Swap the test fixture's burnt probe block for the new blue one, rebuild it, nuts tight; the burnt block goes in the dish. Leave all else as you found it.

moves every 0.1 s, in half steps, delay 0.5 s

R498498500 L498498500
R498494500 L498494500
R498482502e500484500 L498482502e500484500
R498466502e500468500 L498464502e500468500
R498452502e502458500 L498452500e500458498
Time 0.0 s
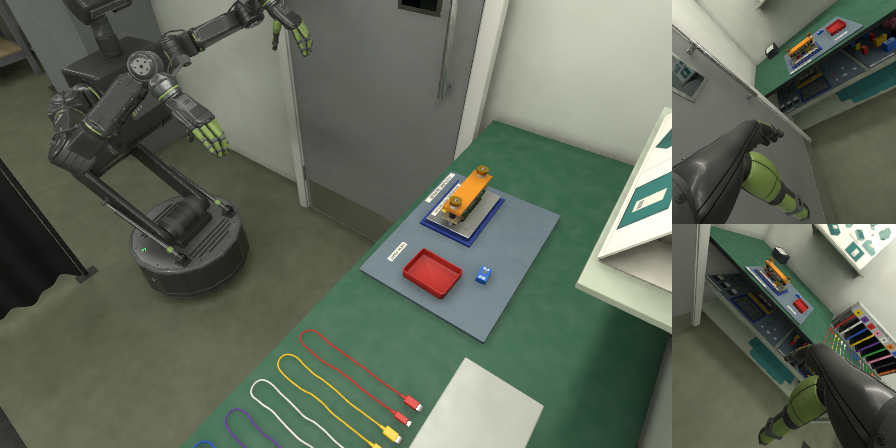C546 R408652476500600500589500454096t515488623i521606624m504606625r487607622l472604602e328646464 L455641588500600500411500546096t515512623i521394624m504394625r487393622l472396602e413635660

R498446500e504452503 L498446500e501454494
R498450500e502454502 L498450500e500456498
R498456500e500458500 L496456501e500458500
R498458500e500460500 L496458501e500460500
R498458500e500462500 L498458500e500460498
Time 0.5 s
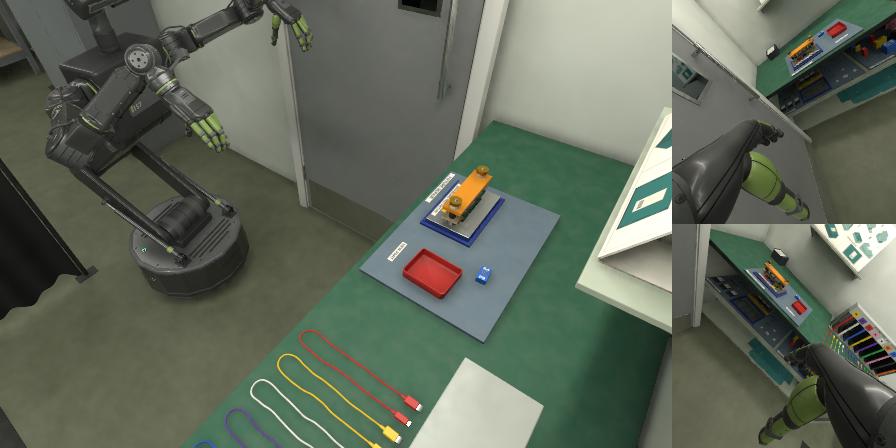C546 R408647476500600500589500454096t515488623i521606624m504606625r487607622l472604602e328642464 L455635588500600500411500546096t515512623i521394624m504394625r487393622l472396602e413631660

R496460501e500464500 L498460500e500462498
R498464502e500466500 L498464500e500464500
R498470500e500468498 L498470502e502468502
R498480500e498478498 L498480502e501476504
hold
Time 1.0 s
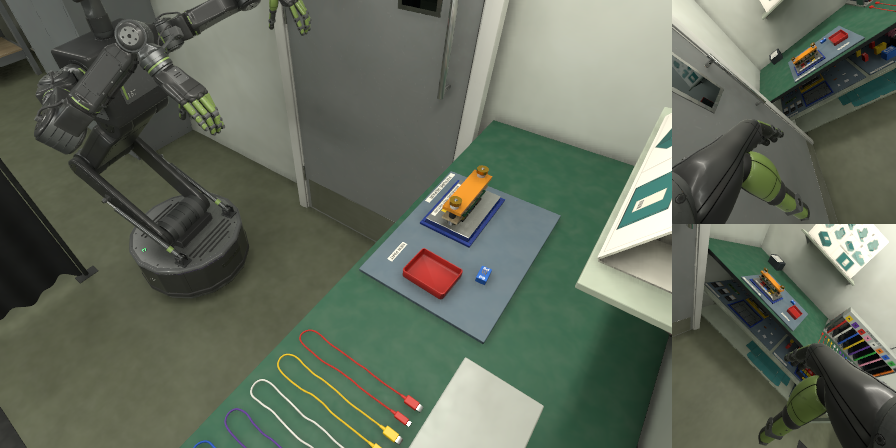C546 R408634476500600500589500454096t515488623i521606624m504606625r487607622l472604602e328630465 L455623588500600500411500546096t515512623i521394624m504394625r487393622l472396602e413619659

hold
hold
hold
hold
B501500500
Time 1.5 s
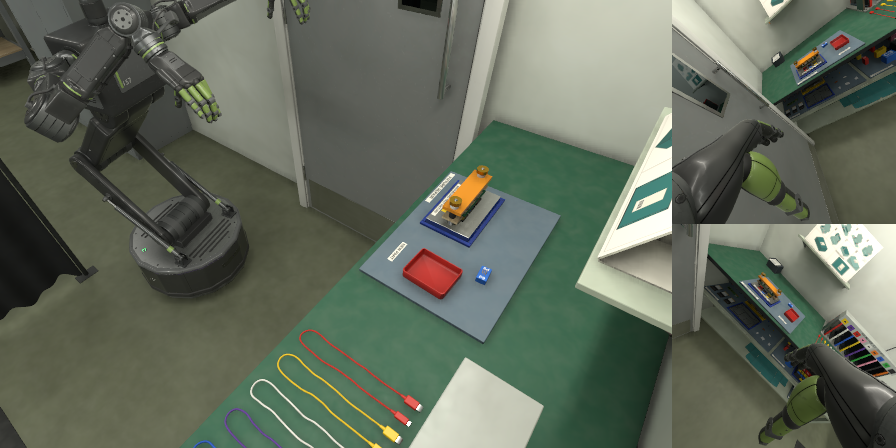C546 R408626476500600500589500454096t515488623i521606624m504606625r487607622l472604602e328621464 L455615588500600500411500546096t515512623i521394624m504394625r487393622l472396602e413610660

B504498501
B509496501
B515495502
B520493502
B524491503
L498498498 B528490503
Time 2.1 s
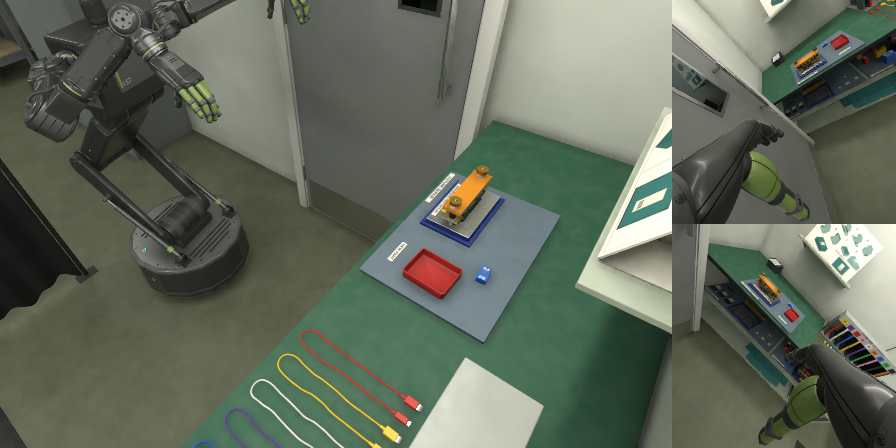C546 R408627476500600500589500454096t515488623i521606624m504606625r487607622l472604602e328621464 L455615588500600500411500546096t515512623i521394624m504394625r487393622l472396602e413610660

R496498499 B533488504
B537487504
B541485505
B544484505
B547483506
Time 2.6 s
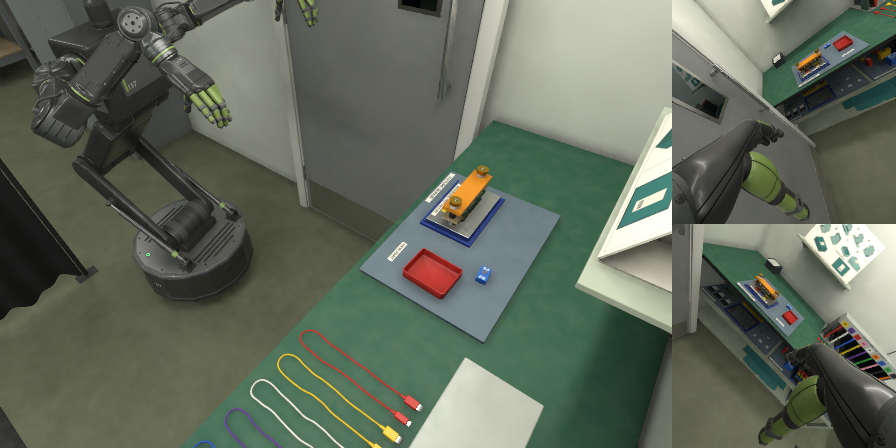C546 R416627469499600500589500455096t515488623i521606624m504606625r487607622l472604602e335621457 L463616581500600500411500545096t515512623i521394624m504394625r487393622l472396602e419610654

B550482506
B554481507
B556480507
B558479507
B559479507
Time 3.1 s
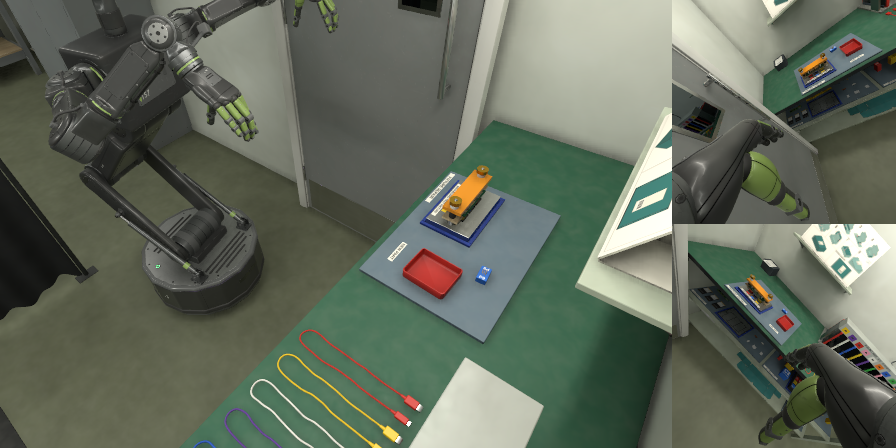C546 R437627452499600500590500457096t515488623i521606624m504606625r487607622l472604602e357621438 L481616565500600500410500544096t515512623i521394624m504394625r487393622l472396602e437610636

B560479507
B561478507
B562477507
B562478508
B561478508
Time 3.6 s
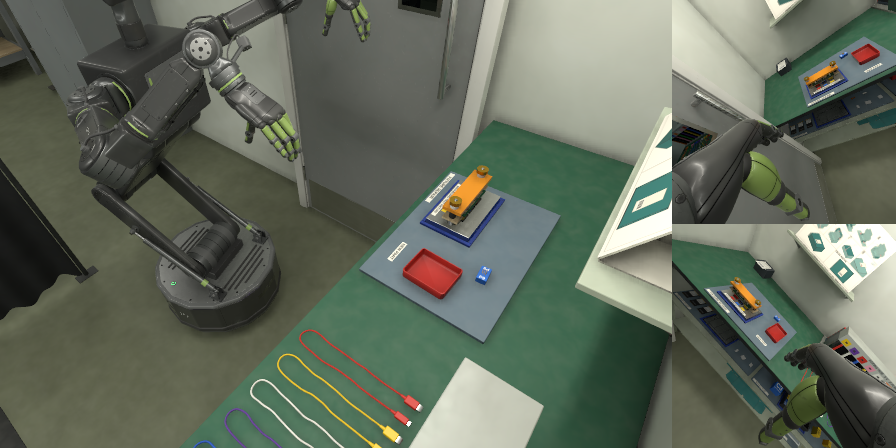C546 R463627431499600500591500459096t515488623i521606624m504606625r487607622l472604602e384621415 L504616546500600500409500541096t515512623i521394624m504394625r487393622l472396602e458610615

B561478507
B560479507
B558479507
B556480507
B554481506
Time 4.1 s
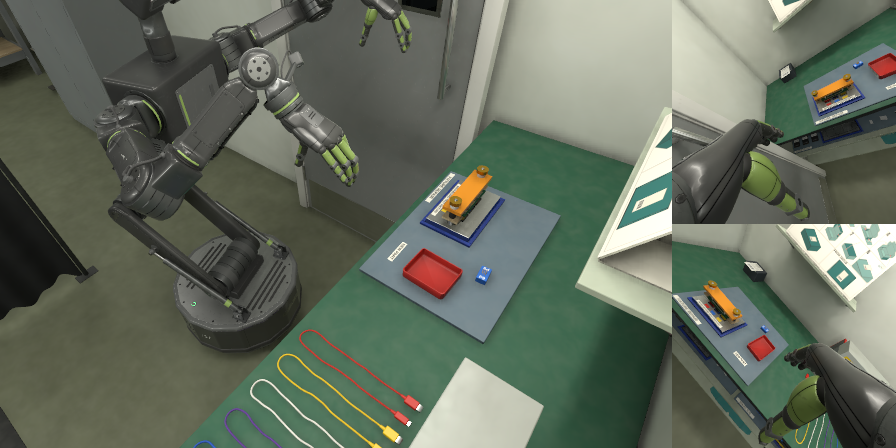C546 R492627409499600500592500462096t515488623i521606624m504606625r487607622l472604602e414621391 L530615525500600500408500538096t515512623i521394624m504394625r487393622l472396602e482610593

B551482506
B548482506
B545484506
B542485505
B538486504
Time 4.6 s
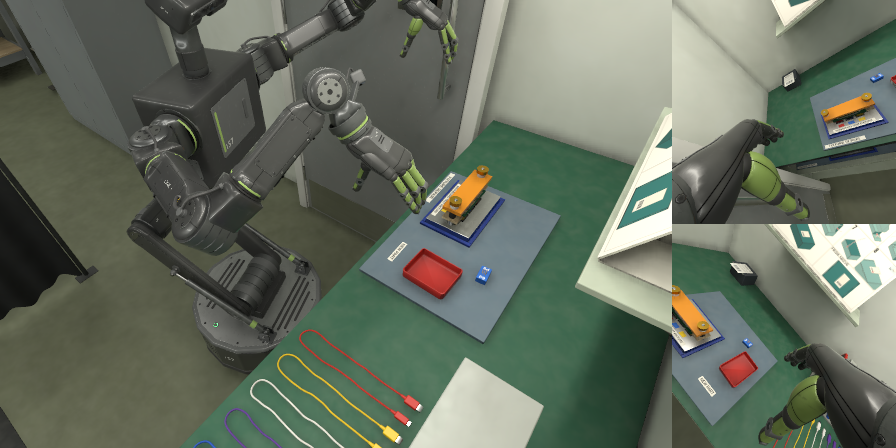C546 R518627391499600500593500464096t515488623i521606624m504606625r487607622l472604602e437621373 L553615508500600500407500536096t515512623i521394624m504394625r487393622l472396602e501610577

B534488504
B529490504
B525491503
B520492502
B515494502
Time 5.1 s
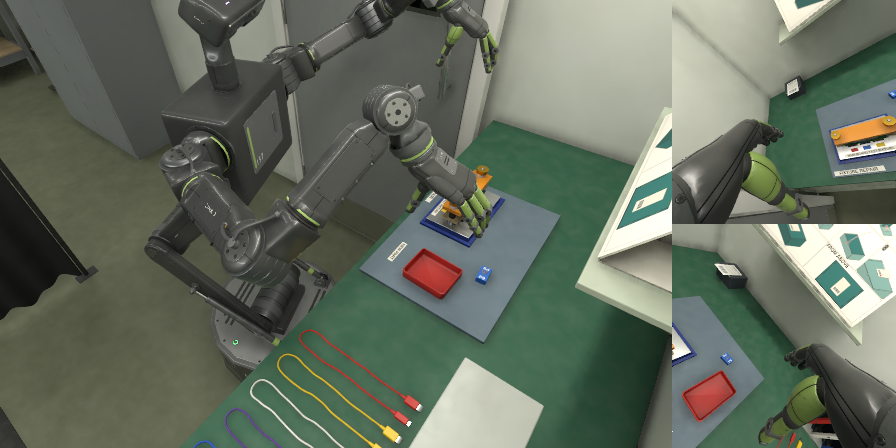C546 R540627376499600500594500466096t515488623i521606624m504606625r487607622l472604602e460621356 L573615494500600500406500534096t515512623i521394624m504394625r487393622l472396602e520610561

B510496501
B506498501
hold
hold
hold
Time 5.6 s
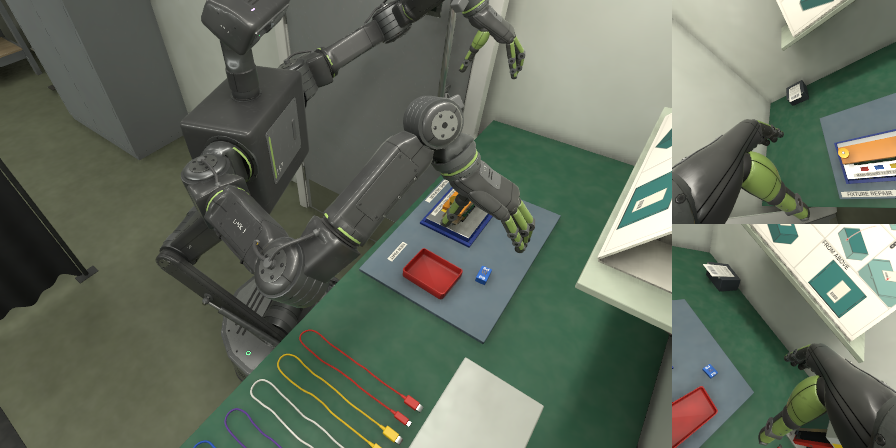C546 R553627368499600500594500467096t515488623i521606624m504606625r487607622l472604602e475621346 L584615486500600500406500533096t515512623i521394624m504394625r487393622l472396602e531610552

hold
hold
hold
Li499500500m500505500r500501500
Li497500500m500529496r500518501l500505503
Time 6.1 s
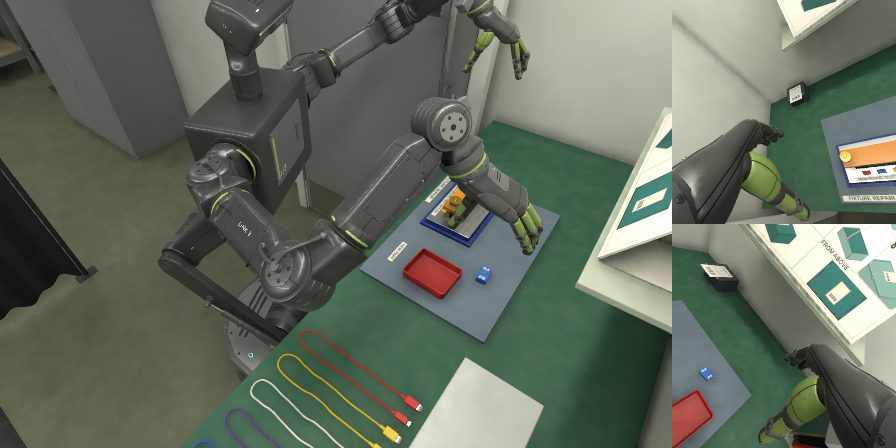C546 R555626367500600500594500467096t515488623i521606624m504606625r487607622l472604602e477621344 L585615485500600500406500533096t515512623i521394624m504394625r487393622l472396602e534610550

Li496500500m501554477r500547490l503533506
Li495500500m502553460r502563461l507560489
Lm502532455r503545449l507558460
Lr502520460l503531454
Lm500501489l501506469
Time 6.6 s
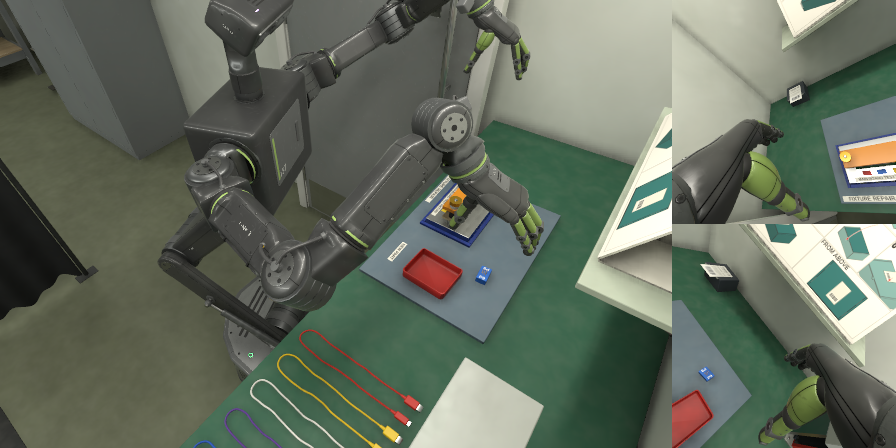C546 R555627367499600500594500467096t515488623i521606624m504606625r487607622l472604602e478621344 L586615485500600500406500533096t515512623i521394624m504397625r487394622l472396602e534610550

Lm500501496r500501496l501499491
Lr500500495l500500496
Rm500499500 Lr500499496l500500498
Ri498500500m500488501r500494501l500499500 Ll500500498
Ri496500500m500457488r500467498l502482507 Lr500500499
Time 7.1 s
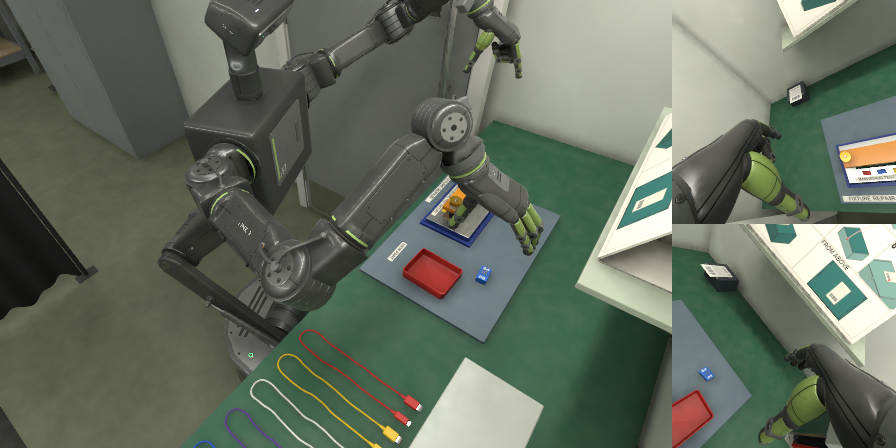C546 R555627367500600500594500467096t515488623i521606624m504606625r487607622l472604602e478621344 L586615485500600500406500533072t515512623i515395624m506456576r490460571l478461564e534610550

Ri495500500m502442464r502438474l505451500 Lr500500499
Rm502455454r502444453l507437475
Ri498500500m502479465r503468451l505455455
Rl503483458
Rm500498493r500499490l500499479
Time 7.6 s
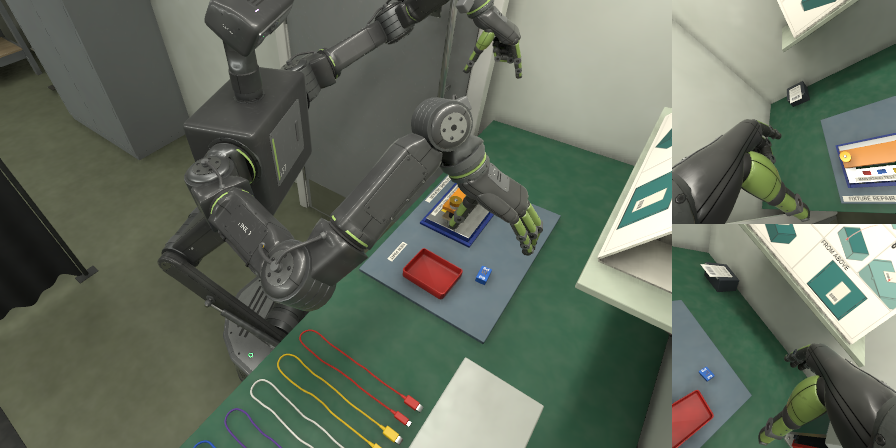C546 R555627367500600500594500467095t515488623i519606624m504590625r487596623l472600604e478621344 L586615485500600500406500533072t515512623i515395624m506457574r490460567l479461560e534610550

Rm500500495l501500496
Rt500503501i500497501r500501496l501501497 Lt500497501i500506501
R499502508500502500500t500512501i499489501 L496504497500508500500t500488502i500517502
R499508520500506500500t500511501l500501498 L497510493500516500500t500489501i500517501
R501514533500510500500t500513500i500487500 L499518492500524500500t500487500i500513500
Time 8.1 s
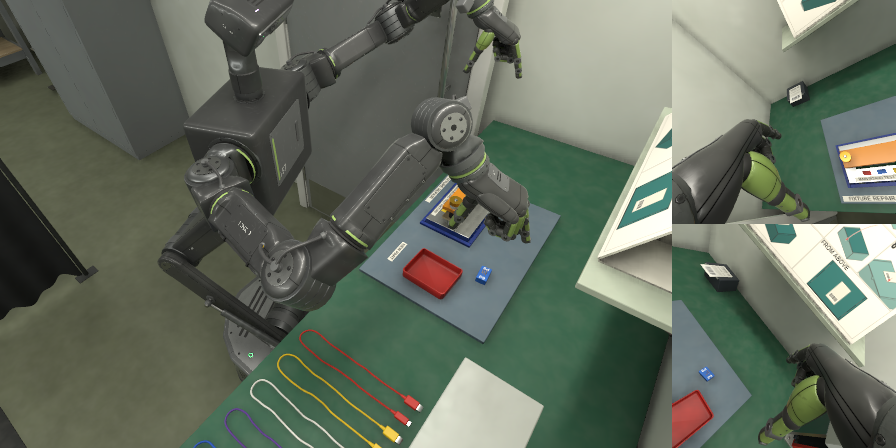C546 R555627367500600500594500467072t515488623i516605624m506543579r490539570l478538564e478621344 L586615485500600500406500533072t515512623i515395624m506457574r490460566l479461560e534610550

R504518541500514500500t500511500i500488500 L498524488500532500500t500491500i500511500
R503520545500514500500t500513500i500487500 L498528488500536500500t500489500i500507500
R503520545500514500500t500509500i500492500e512488512 L498528488500536500500t500487500i500506500
R503520543500514500500t500513500i501489500m500500499r500500499l500500499e508476511 L498528488498536500500i500505500
R501520543500514500500t500501500i500498500m501500500r501500500l501500500e514478516 L496526485498536500500t500492499i501512499m500500499r500500499l500499499
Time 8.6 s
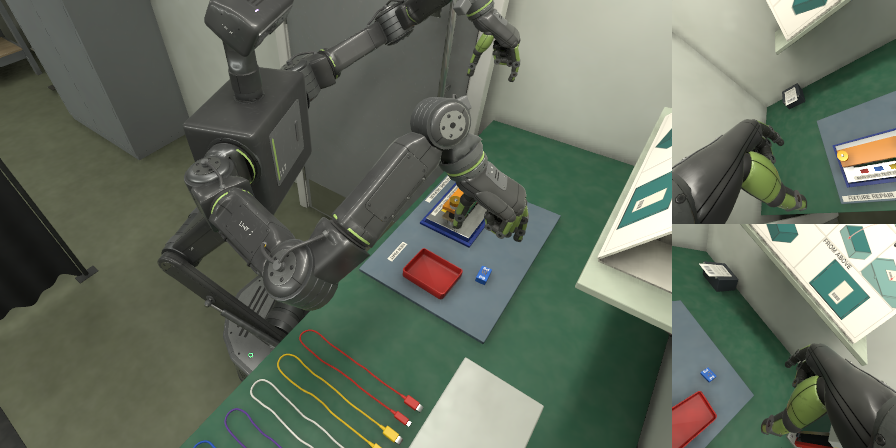C546 R555629371500600500593500463054t515500624i515593625m506544574r490540566l479539560e479621345 L586618484500600500410500543050t515500625i515413625m506457574r490460566l479461560e534612551

R501522545500514500500t500502500i500497500e517482519 L498526486500536500500t500501500i500502500m500499500r500500499
R503520543500514498500t501510498i501488498m500500499r500500499e517478521 L498528486500536500500t501489498i501511498m500500499
R503520543500514500500t502531493i503469492m500500497r500500497l500500498e519478523 L498528486500536500500t500500501i499496500m500500501r500500501
R501520543500514500500t499500500i500502500m499500500r499500500l499500500e518476525 L498526486500536500500r500500501
R501518543500514500500r500500501l500500501e518474527 L498526486500536498500t499504501i499493501
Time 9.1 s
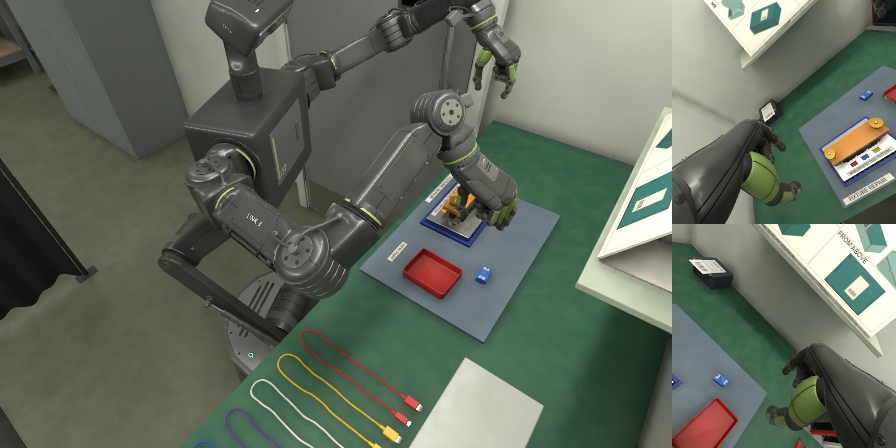C546 R557634382499600500588500452030t515515624i515578625m506544574r490540566l478539559e483619348 L586625480500600500427500569031t515485624i515422625m506457574r490460566l479461560e534617552

R501520543500514500500t499483503i498519504m500500502l500500501e521478532 L496528485500534500500
R503520543500514500500e525486534 L496526485500536500500
R503520543500514500500e525488536 L496528485500536500500
R504520541500514500500e522484538 L498528486500536500500
R501520543500514500500e520480540 L498526486500536500500
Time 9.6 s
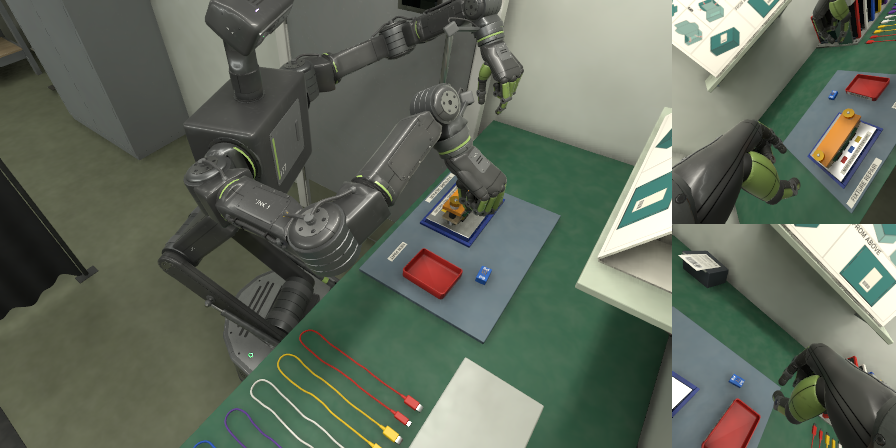C546 R558641394500600499580500440010t516529623i516564623m506544573r490540565l478539559e487613354 L586633477500600500455500589027t515483625i515425625m506457574r490460566l478460559e536621550

R501520543502514498500e520478542 L496526485500536500500
R501520543502514498500e522488542 L497528483500536500500
R502520541500514500500 L498526486500536500500
R502522541500514500500e525498549 L498526486500534500500
R503522543500514500500e520492550 L497526483500534500500
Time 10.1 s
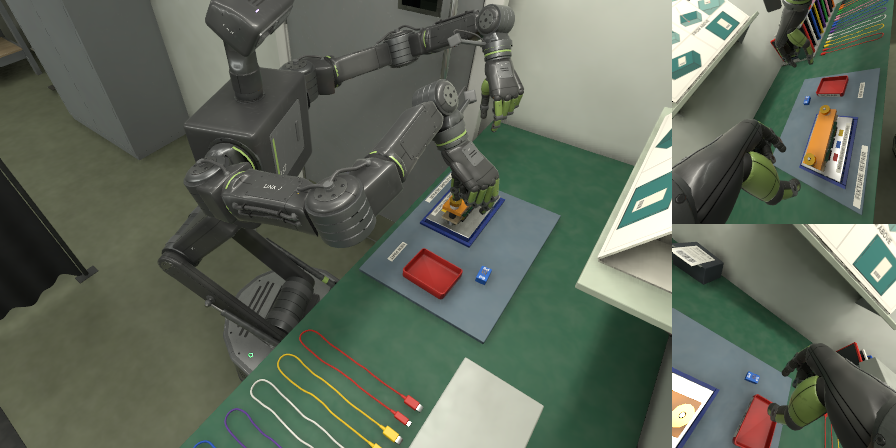C546 R560647408499600499571500429029t515517624i515577625m506544574r490540566l479539559e495607366 L586643473500600500491500600028t515483625i515423625m506456575r490460566l478460559e540627544

R503520543500514500500e520496552 L496528485500536500500
R501520543500514500500 L496528485500536500500
R501524543500514500500 L498530486500536498500
R502528541500514498500 L498534486500536498500
R502532541500514498500e521534544 L498540486502534500500
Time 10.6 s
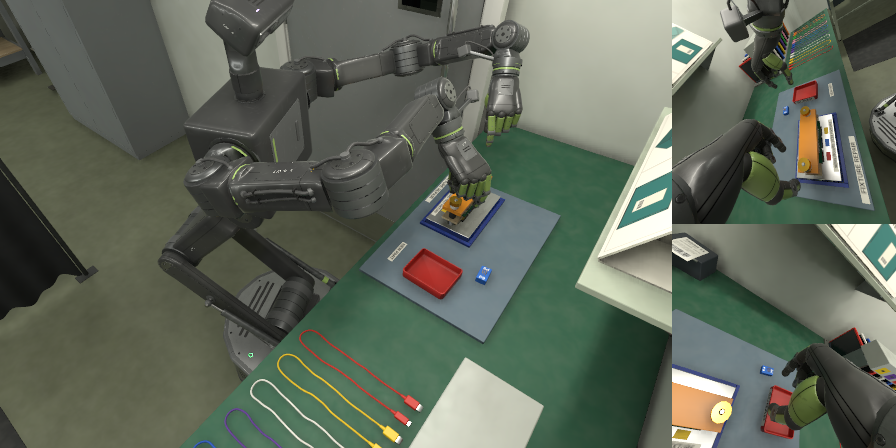C546 R561653419500600500561500421029t515517624i515577625m506544574r490540566l479539559e499605376 L586650469500600500522500598028t515483625i515423625m506456575r490460566l478460559e542629538

R501534531500510500500 L496538489502526500500
R499530518502506500500 L497532493500516500500
R499518508 L497520495
L496504497500502498500
hold
